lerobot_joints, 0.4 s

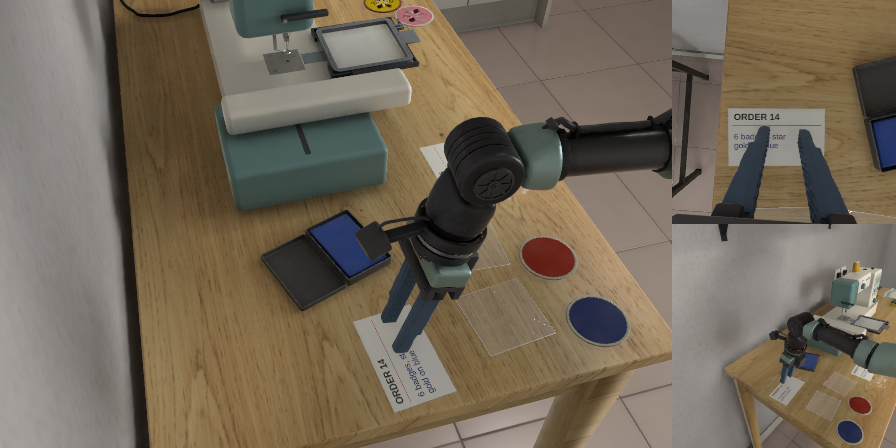R joints -62 42 100 101 -40 -76 173, 468 -62 50, 22 -15 -96, -57 -82 0, 30. Torso joints 664. Camera 833 156 678, -52 -44 -74, -64 77 0
{"j1.pos": -62.1, "j2.pos": 42.4, "j3.pos": 99.6, "j4.pos": 100.7, "j5.pos": -39.8, "j6.pos": -76.4, "j7.pos": 172.7, "grip.pos": 37, "t1.pos": 663.9}

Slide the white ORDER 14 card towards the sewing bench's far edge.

{"j1.pos": -62.1, "j2.pos": 42.8, "j3.pos": 99.0, "j4.pos": 101.8, "j5.pos": -40.2, "j6.pos": -77.5, "j7.pos": 172.4, "grip.pos": 37, "t1.pos": 642.1}
